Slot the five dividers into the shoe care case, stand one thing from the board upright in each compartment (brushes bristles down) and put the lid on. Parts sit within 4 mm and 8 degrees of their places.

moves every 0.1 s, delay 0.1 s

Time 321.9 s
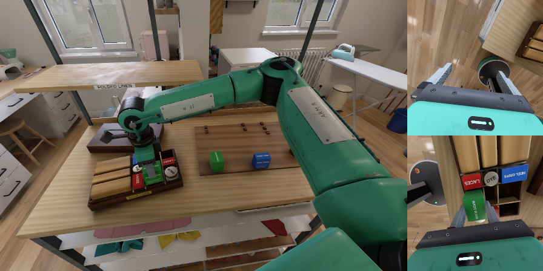C539 R459611340501600501469500595044e550541353 L357572290501600500592499539110e349531198 E477539

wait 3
R502499499
hold
R502499500
hold
hold
R501499500
R499500501500500501500
R499501502
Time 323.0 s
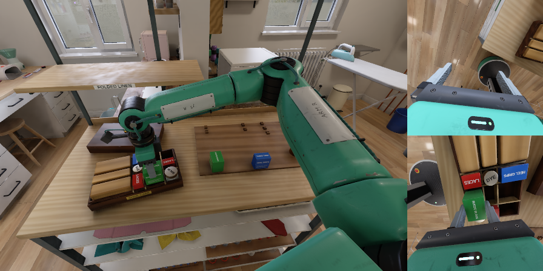C539 R459612340500600501469500595044e550541353 L357572290501600500592499539110e349531198 E477539

R500502501
R501503500
R501504499
R502504499
R502504499
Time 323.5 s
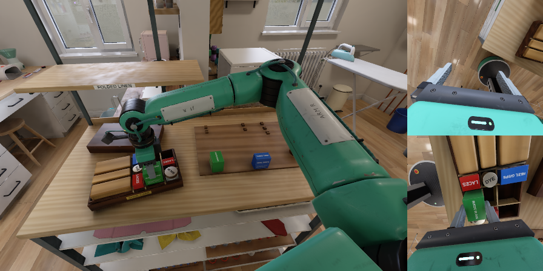C539 R459614341500600501469499595044e550542353 L357572290501600500592499539110e349531198 E477539

R502505499
R501505499
R501505500
R501504500
R502505499
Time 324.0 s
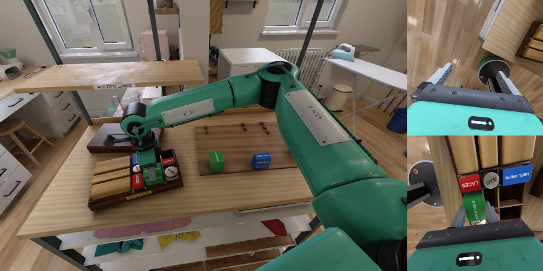C539 R459617341500600501469500595044e550544353 L357572290501600500592499539110e349531198 E477539

R502504499
R501504499
R501504500
R501505499
R501505499
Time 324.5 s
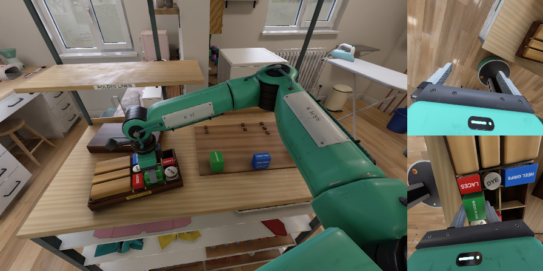C539 R459620341500600501469499595044e550546353 L357572290501600500592499539110e349531198 E477539

R501504499
R501504500
R502504500
hold
R501501499
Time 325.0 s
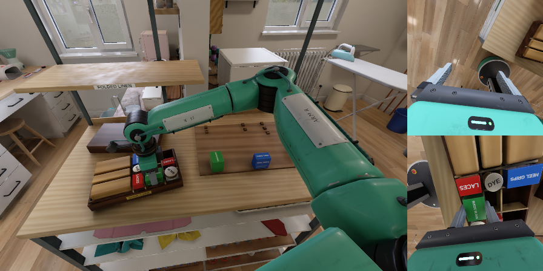C539 R459622341500600501469499595044e549547354 L357572290501600500592499539110e349531198 E477539

hold
hold
hold
R502500500500499501510
R502500500500499501506
hold
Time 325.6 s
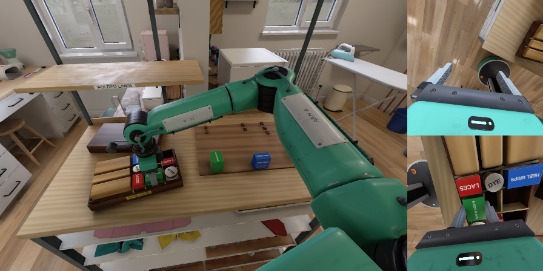C539 R459622341500600501468499595054e550547354 L357572290501600500592499539110e349531198 E477539

R501499499
R501497499
R501492498500501500500
R503486498
R506480500500499500500
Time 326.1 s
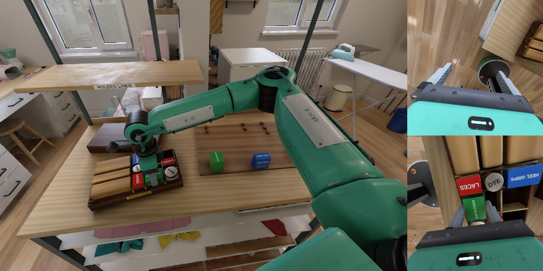C539 R459620340500600501469499595050e550546353 L357572290501600500592499539110e349531198 E477539

R510476502500495500500e508485498
R516479505500489500500e515488499
R522486508500484500503
R526492509500482500500
R527494510500481500500
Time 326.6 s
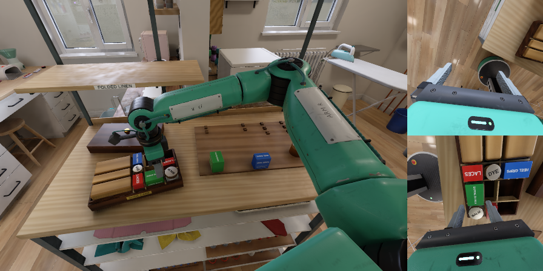C539 R466612343500600501453499588053e560542353 L357572290501600500592499539110e349531199 E477539

R526495509500481500500
R526496509500481500504
R527498509500481500500
R527498509500481500500
R527499509500481500500
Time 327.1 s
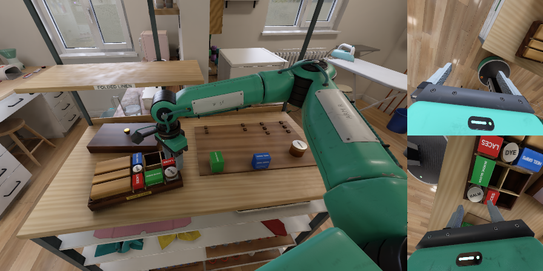C539 R479610348500600501426499567057e574543353 L357572290501600500592499539110e349531198 E477539

R527499509500481500504
R527500509500481500500e523502495
R527500509500481500500e524501494
R527499510500481500500
R527500510500481500500
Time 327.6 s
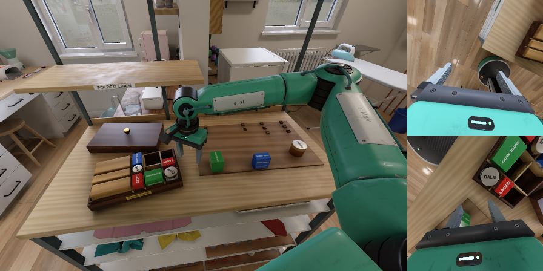C539 R493610353500600501407499538061e587544350 L357572290501600500592499539110e348531198 E477539

R527500509500481500500
R527501509500481500500
R526501509501481500500
R525502508501482500500
R522502507500485499500
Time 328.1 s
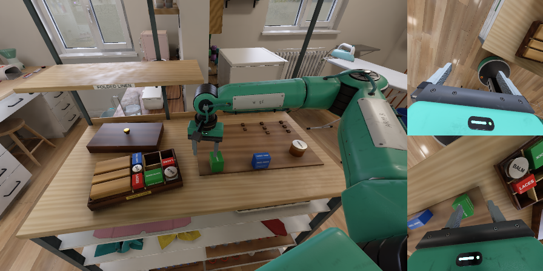C539 R506610359500600501400500504061e600547345 L357572290501600500592499539110e348531198 E477539

R519502507500487499500e514501494
R516503506500490500500e510501495
R515503505500492500500e510502495
R510505502500495500500
R505506501
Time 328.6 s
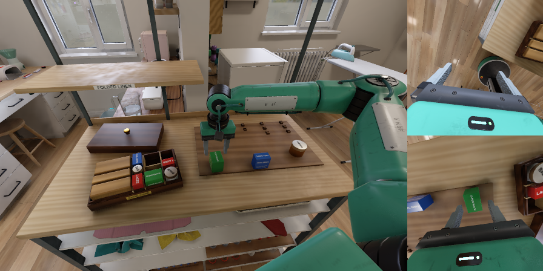C539 R515612362500600500401500484061e606549342 L357572290501600500592499539110e348531198 E477539

R502504500
hold
hold
hold
R500504499
R499510500501500500500
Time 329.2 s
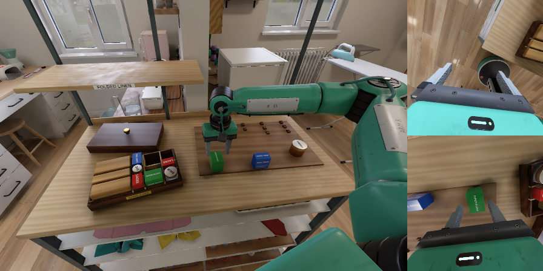C539 R516614363500600501401500484061e606549342 L357572290501600500592499539110e348531198 E477539

R499517500
R500519500
R500515500
R501509499
R501504499
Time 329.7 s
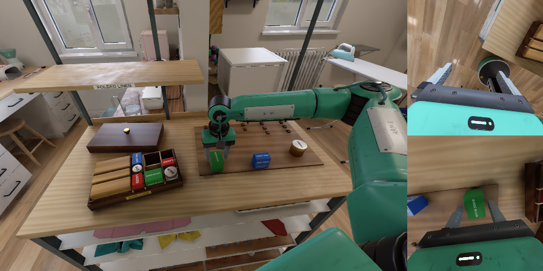C539 R515622363500600501401501484061e605553343 L357572290501600500592499539110e348531198 E477539

hold
hold
R501499500500500500475
hold
hold
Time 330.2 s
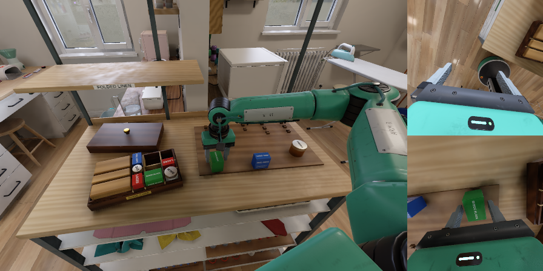C539 R515623363500600501401501484044e605553343 L357572290501600500592499539110e348531198 E477539

hold
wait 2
R502494498500500500490
R502486498
R499475499500499500500
R493467500e493485502
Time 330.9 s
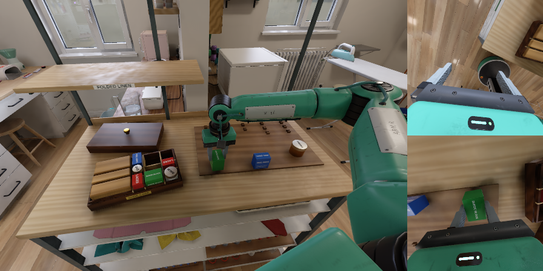C539 R515618363500600501401501483044e606551343 L357572290501600500592499539110e348531198 E477539

R481463502500497500500e482482507
R469464503500496500500e469482512
R458470505500496500500e457486516
R451479506500496500500e452488516
R448488506500496500500e448492515
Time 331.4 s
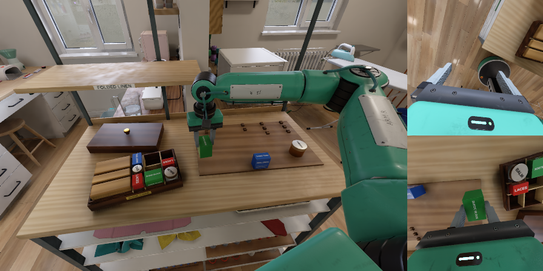C539 R498602365501600501403501477044e590543349 L357572290501600500592499539110e348531198 E477539

R447495505501496500500e446496513
R449501505501496500500e447502511
R452505505500496501500e450504508
R458510505500497501500e457506505
R467513504500498501500e465507503
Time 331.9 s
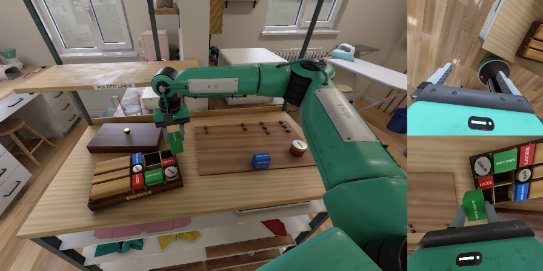C539 R472603367501600500404501471044e564542353 L357572290501600500592499539110e349531198 E477539

R480517502
R492518500
R499515499
R502509500
R502505499
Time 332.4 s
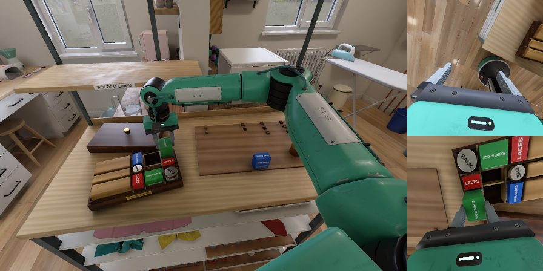C539 R466611368500600500405501470044e558546354 L357572290501600500592499539110e349531198 E477539

R501502499500499500500
hold
hold
hold
R502500500
R501503501500501500500
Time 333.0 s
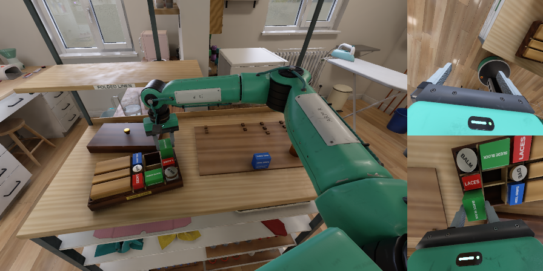C539 R466612368501600500405501469044e558547354 L357572290501600500592499539110e349531198 E477539

R500504501
R500505500
R501504500
R502505499
R502504499
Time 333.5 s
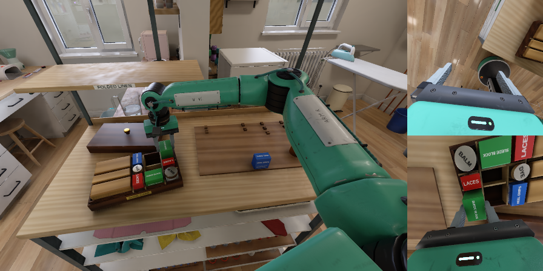C539 R465614368501600500405501470044e557548354 L357572290501600500592499539110e349531198 E477539

R502505499
R502505500
R501505500
R501505499
R501505499
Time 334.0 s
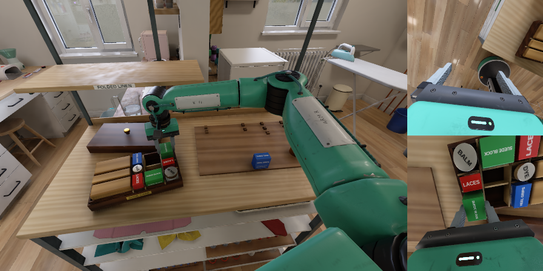C539 R466618369501600500405501470044e557550354 L357572290501600500592499539110e349531198 E477539

R502504499
R501504500
R501505499
R501505499
R501504500
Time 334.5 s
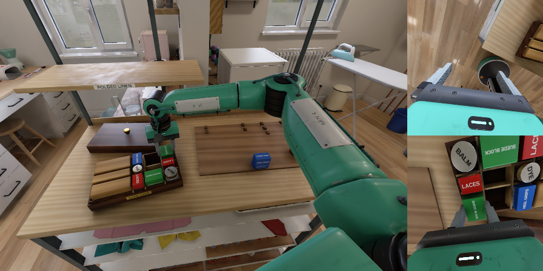C539 R466621368501600500405501470044e557552355 L357572290501600500592499539110e349531198 E477539

R502504500
R502504499
R502503499
hold
R501499499
hold
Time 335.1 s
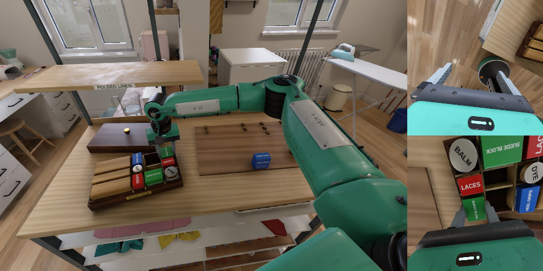C539 R466622369501600501405501470044e557552355 L357572290501600500592499539110e349531198 E477539

hold
hold
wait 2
R501499500500500500510
R501499500500500500507
hold
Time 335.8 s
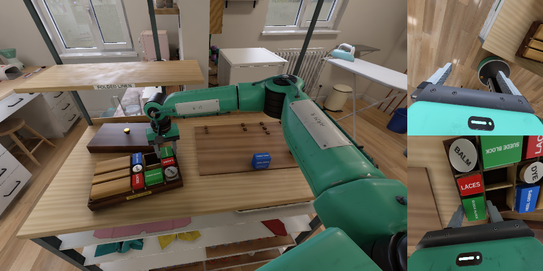C539 R465622369501600500405501470051e557552355 L357572290501600500592499539110e349531198 E477539

hold
R502497499
R502492499
R503485500
R507479500500501501500
R518478501500504501500
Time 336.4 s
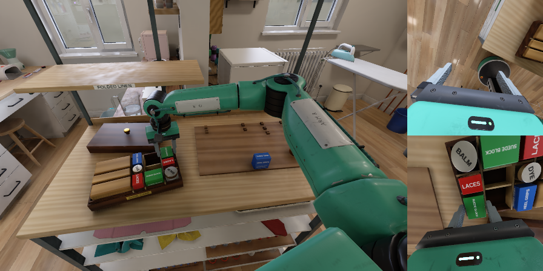C539 R466618369501600500405501470051e559550354 L357572290501600500592499539110e349531198 E477539

R535481502500508500500
R548486504500513500503
R555491505499516500500
R556495505499516500504
R556498504499516500500e549498488
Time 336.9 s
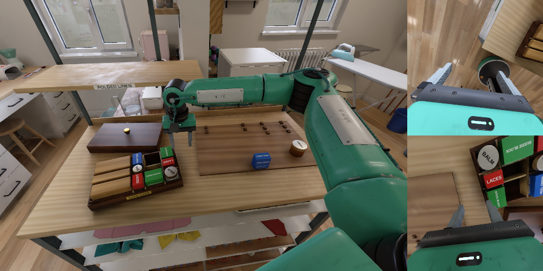C539 R487611371500600500401500490058e581548352 L357572290501600500592499539110e348531198 E477539

R556499504500517499504
R556499504500517499500
R556500505500517500505
R556500505500517500500
R556500505500517500504
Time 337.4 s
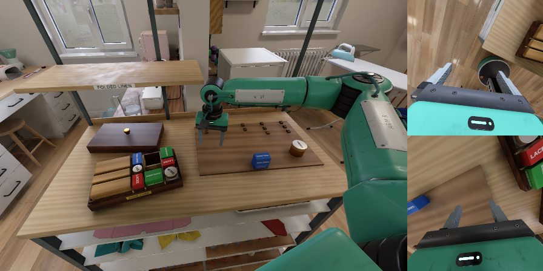C539 R516611374500600500402500520067e607549342 L357572290501600500592499539110e348531198 E477539

R556499504500517500500e540503475
R556499504499517500503
R555499504499517499500
R555500505500517499500
R555500505500517500500
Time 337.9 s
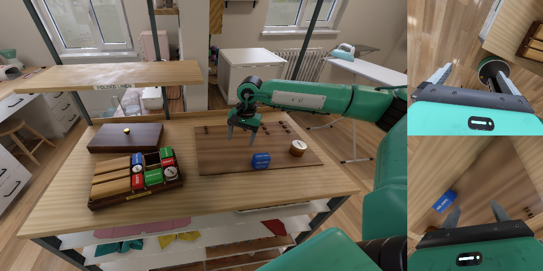C539 R544611376500600500413500549074e627552328 L357572290501600500592499539110e348531198 E477539

R556499505500517500500
R556499505500517499500
R555499505500517499500
R555500505500517500500
R554501505500516500500
